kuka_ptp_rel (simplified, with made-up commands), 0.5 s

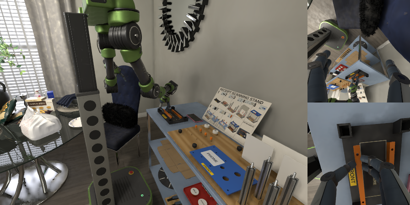R joints -31 27 62 29 -112 43, 502 102 48, 9 12 -99, 98 -16 7, 8, tips 0 -13 144, 12 11 146, -12 12 146. L joints 81 8 123 45 -109 159, 242 562 253, 16 -29 -94, 88 48 0, 126, tips 0 75 145, 12 -74 147, -12 -74 147. Torso joints 691. Base. Camera -157 -971 582, 43 84 -34, 89 -46 -2

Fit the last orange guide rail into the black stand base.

R: PTP_REL {A1 -0.08, A2 -0.08, A3 -1.10, A4 -0.42, A5 1.35, A6 -0.37}
R: GRIP(0.0)
